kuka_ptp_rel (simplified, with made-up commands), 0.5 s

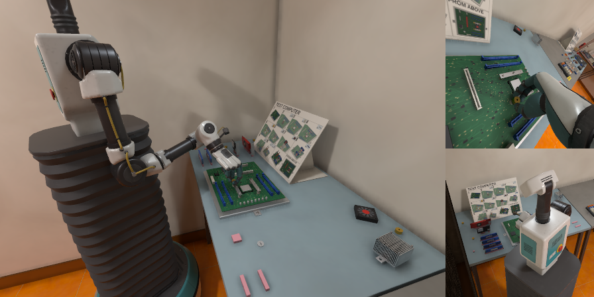R joints -5 5 106 -33 -92 77, 345 -361 56, 1 -3 -100, 18 -98 3, 7, tips 11 36 124, 25 59 125, 6 56 124, -10 42 56, -22 42 51. Torso joints 424. Base. Camera -132 -881 510, 58 70 -41, 75 -66 -6

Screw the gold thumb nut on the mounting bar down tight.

PTP_REL {A1 1.20, A2 -0.64, A3 -1.41, A4 -1.20, A5 -2.07, A6 2.99}
GRIP(15.5)
SET_thumb({thumb_x -5.1, thumb_y -18.8, thumb_z 3.6})
SET_index({index_x 2.2, index_y 12.3, index_z 2.2})
SET_middle({middle_x 0.1, middle_y 9.8, middle_z 2.6})
SET_ring({ring_x 0.1, ring_y -1.1, ring_z -0.1})
